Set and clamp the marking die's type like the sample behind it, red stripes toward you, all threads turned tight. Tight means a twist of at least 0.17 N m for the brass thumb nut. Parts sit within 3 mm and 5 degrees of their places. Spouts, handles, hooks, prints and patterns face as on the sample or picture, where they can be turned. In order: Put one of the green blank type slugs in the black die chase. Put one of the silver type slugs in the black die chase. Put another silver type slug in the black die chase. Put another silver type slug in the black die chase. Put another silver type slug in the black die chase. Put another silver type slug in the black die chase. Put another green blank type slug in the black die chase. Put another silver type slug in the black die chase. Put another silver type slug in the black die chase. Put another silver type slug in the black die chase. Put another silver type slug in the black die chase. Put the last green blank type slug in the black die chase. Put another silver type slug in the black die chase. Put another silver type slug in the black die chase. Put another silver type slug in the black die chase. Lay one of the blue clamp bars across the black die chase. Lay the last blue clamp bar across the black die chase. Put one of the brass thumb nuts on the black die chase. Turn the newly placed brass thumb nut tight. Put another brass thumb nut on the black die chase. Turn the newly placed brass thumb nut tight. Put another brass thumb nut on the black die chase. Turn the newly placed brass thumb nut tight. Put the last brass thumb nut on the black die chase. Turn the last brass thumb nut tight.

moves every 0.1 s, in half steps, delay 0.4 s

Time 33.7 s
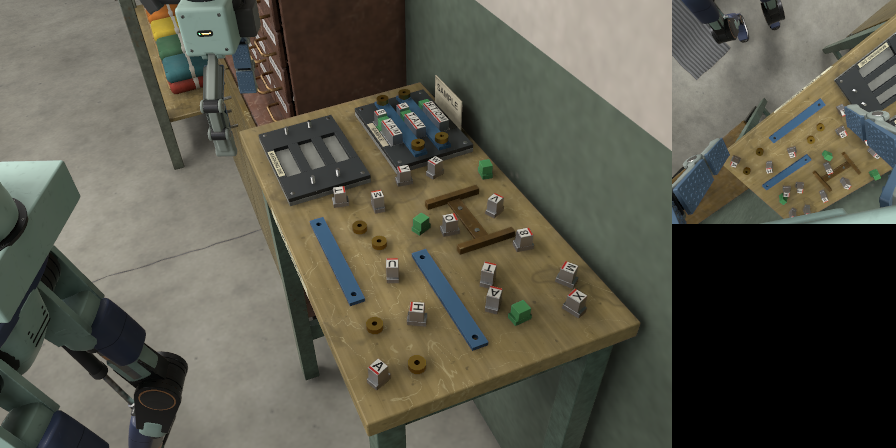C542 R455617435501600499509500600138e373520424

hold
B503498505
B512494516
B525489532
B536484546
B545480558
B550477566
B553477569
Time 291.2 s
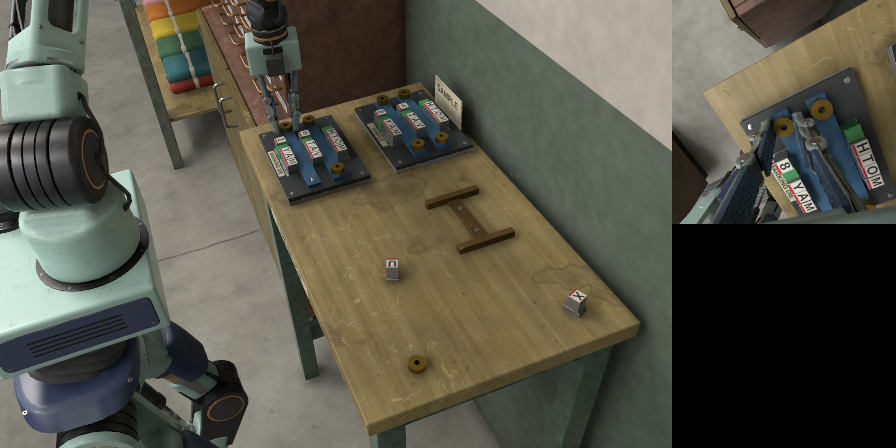C542 R458676523500600500600500505025e405553477

R502500500500520500500
R502500500500512500500
hold
hold
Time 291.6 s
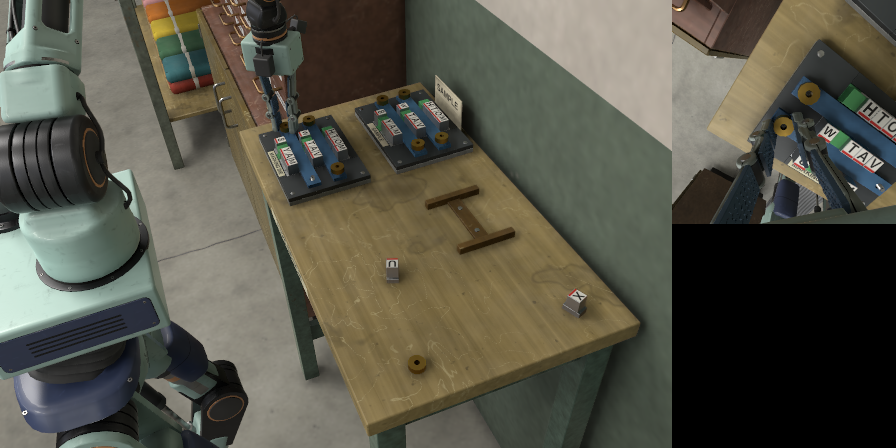C542 R458676523500600500593500464023e401555479

R502500500500504500511
hold
hold
hold
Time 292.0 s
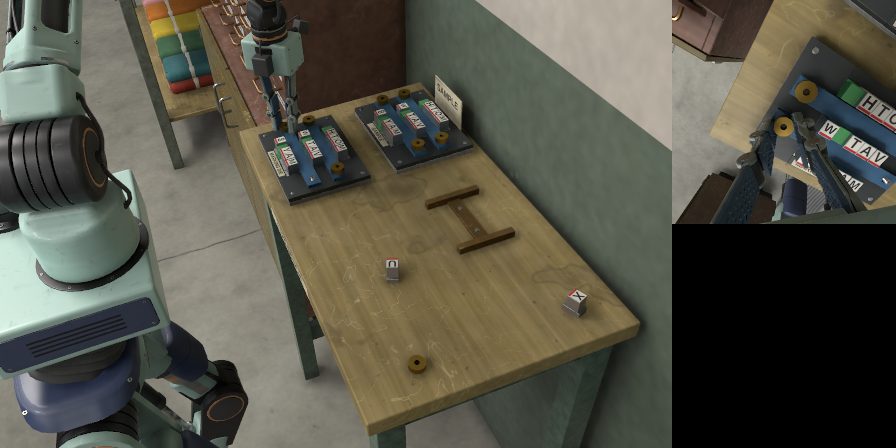C542 R458676523500600500591500459023e400556479

R498496500
R498486500
R501474496500496500500e492490492
R506470484500490500500
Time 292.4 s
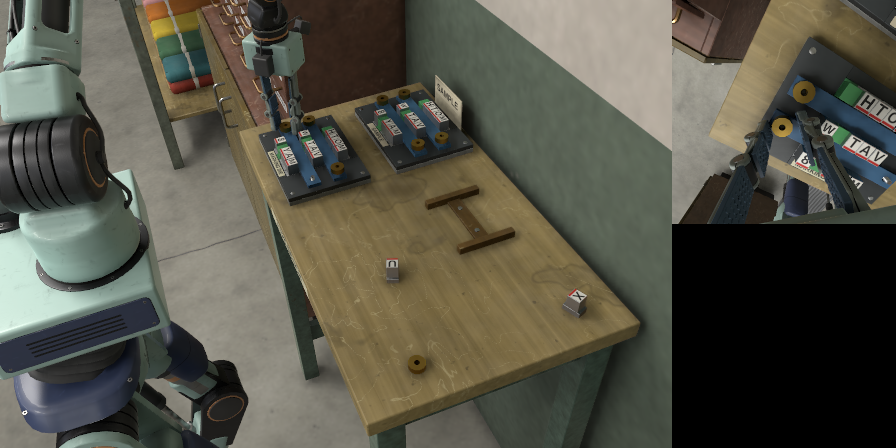C542 R458676523500600500590500457035e400556479

R512476466500478500500
R521488443500464500500
R528498423500450500500
R536500411500440500500
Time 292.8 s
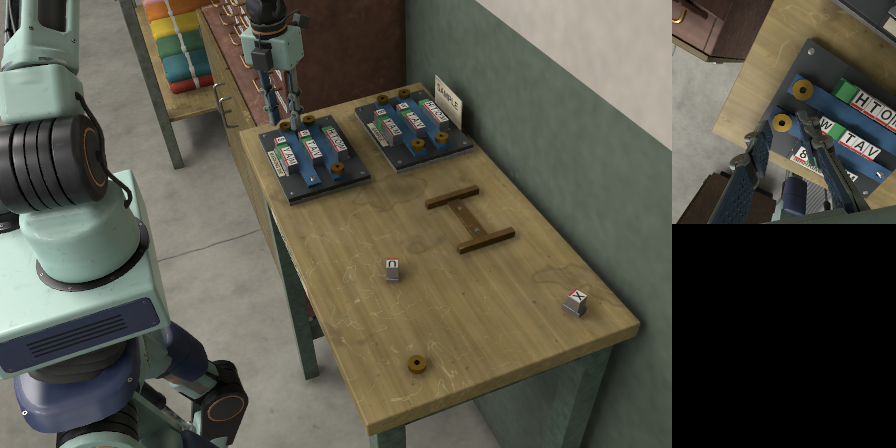C542 R458672522500600500591500459035e399554478

R538500402498436500500
R537500400498436500500
R536500403500434500500
R537498400500434500500
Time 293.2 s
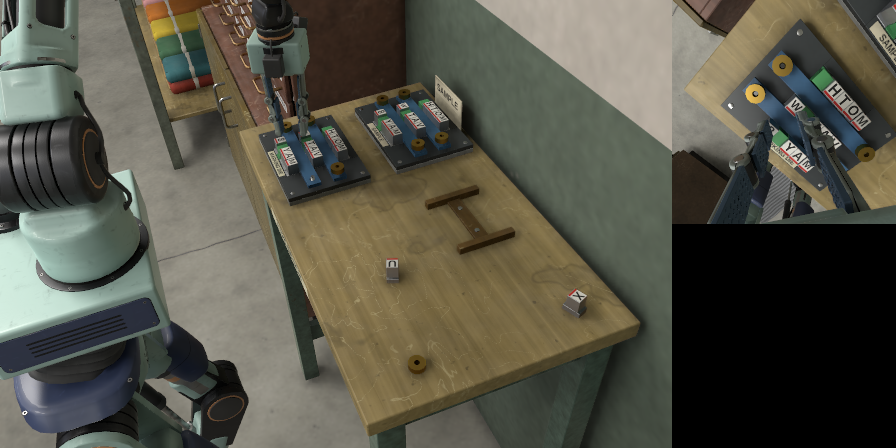C542 R464670506500600501600500495035e406544469

R538498402498436500500
R538500402498434500500
R536500403500434500500
R538500402500434500500
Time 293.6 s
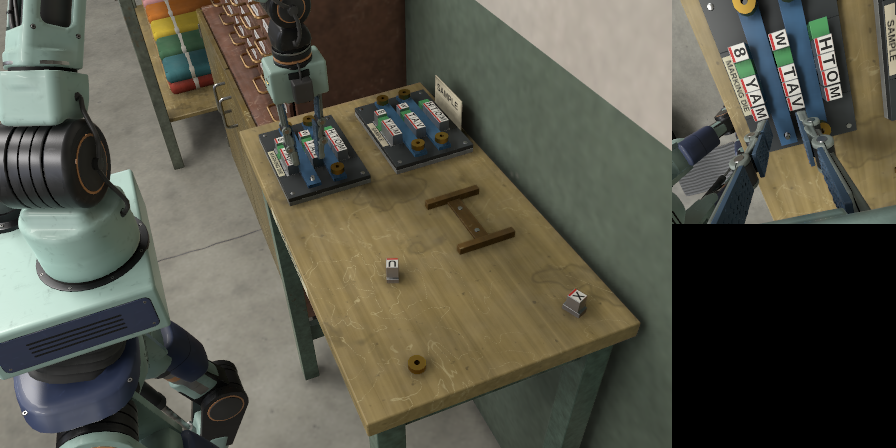C542 R472669484500600501590500543035e417536458

R538500402500434500500
R536500403498434500500
R538500402498434499500
R538500402500436498500e534496454
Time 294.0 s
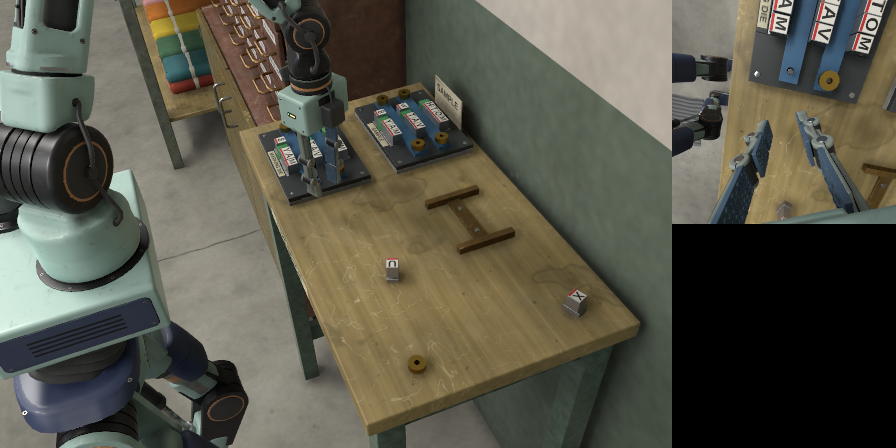C542 R480669465500600501564499577035e426532449

R538500402500436500500
R538500402500434500500
R538500402500434500500
R538500402500434500500
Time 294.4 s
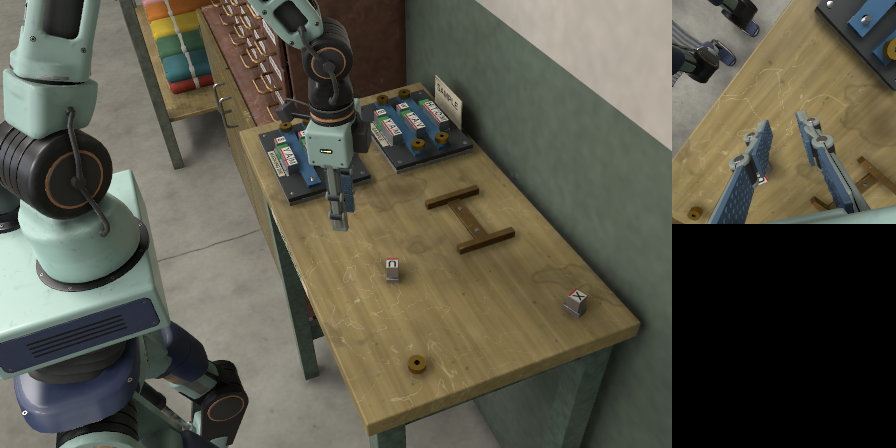C542 R488669443500600500519500598035e435529437

R538500402500434498500
R540500402500434498500
R538502402498434499500
R538502402500434500500
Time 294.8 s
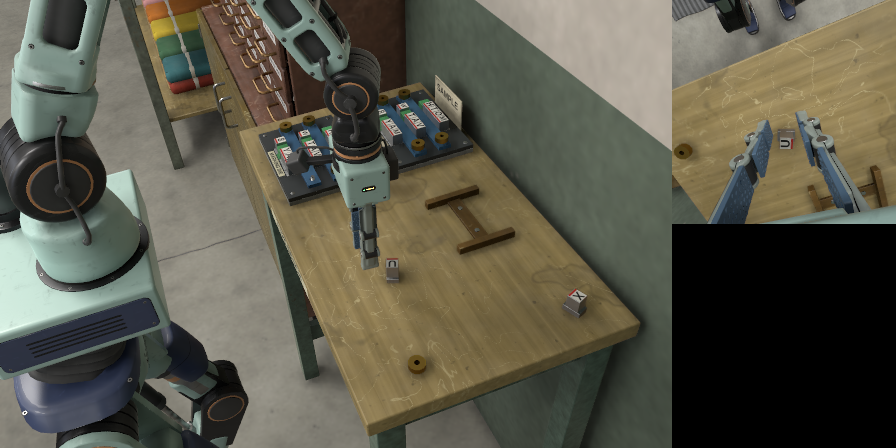C542 R496669421500600501470499595035e443529425

R535506409500438500500
R533514418500444498500
R525518436500456498500
R516516457500472498500
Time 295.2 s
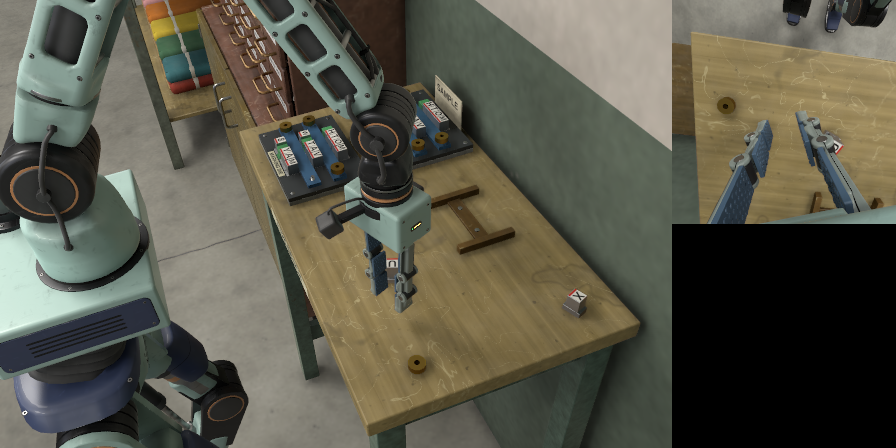C542 R505670396500600501424499565035e451532409

R509510477500484498500
hold
hold
hold
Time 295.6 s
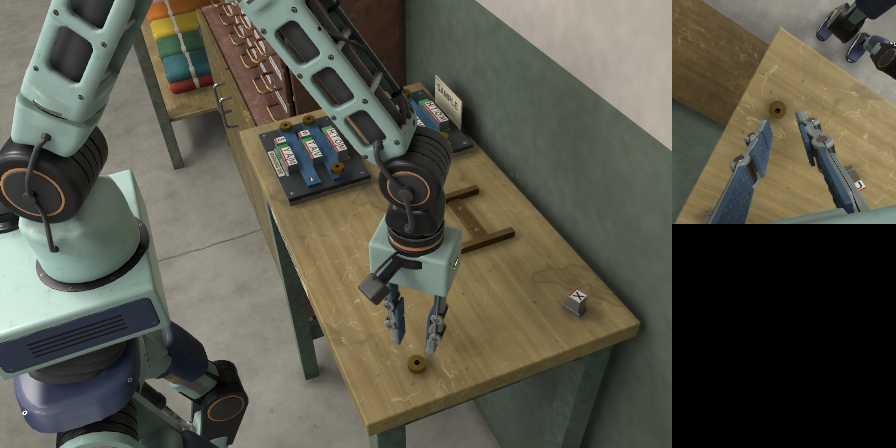C542 R510673383499600501408499538035e456535400

hold
R498506499500484500500
R498514499500468500500
R498524500500466500500e513510495
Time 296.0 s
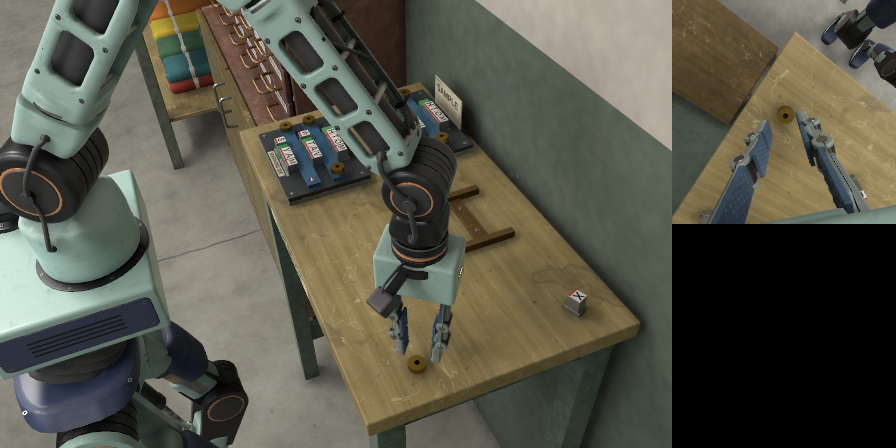C542 R511673381500600501406500534035e457536398

R498528500500470500500
R498528500500482500500
R498524499
R500518500
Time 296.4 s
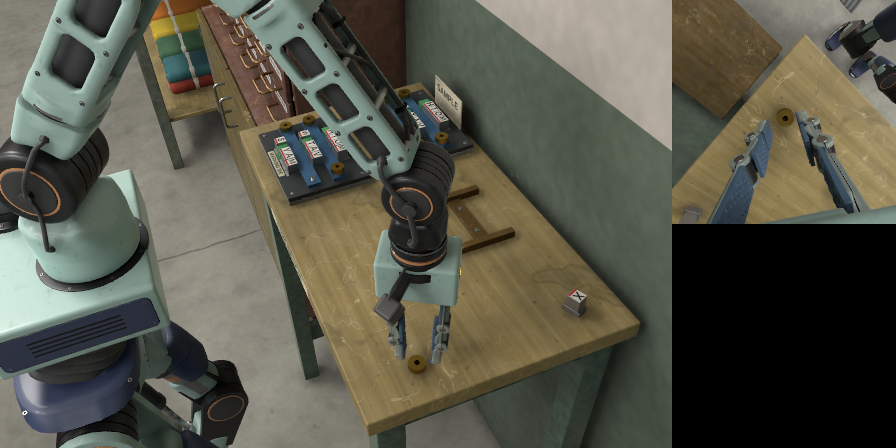C542 R511676381500600500401500516035e459537396

R500512500
hold
R500500500
hold
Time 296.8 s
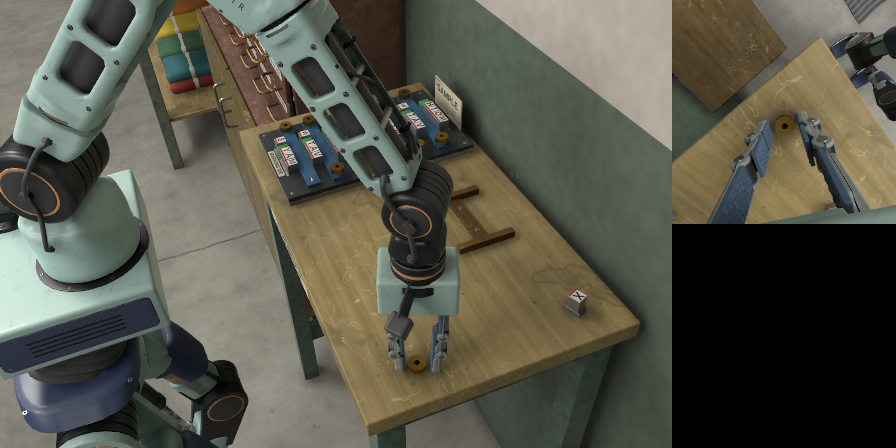C542 R510682381500600500400500508035e462540395

hold
R500500500500500500480
hold
hold
hold
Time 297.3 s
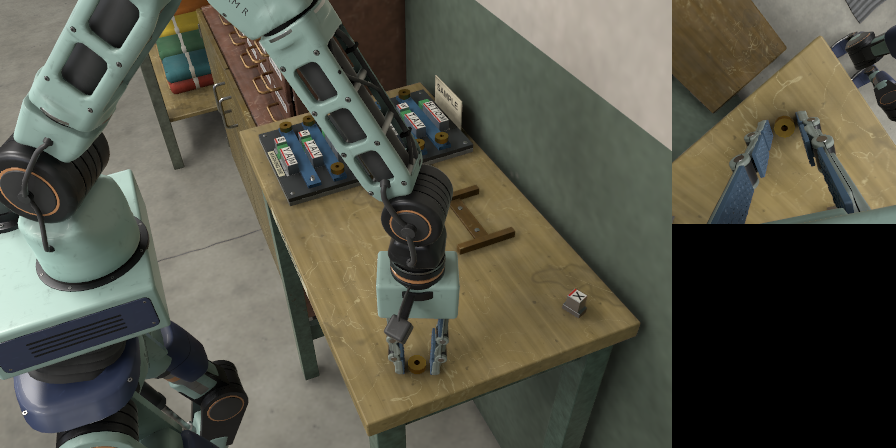C542 R510682381500600500400500508035e462540395

hold
hold
R500498500
R500488500
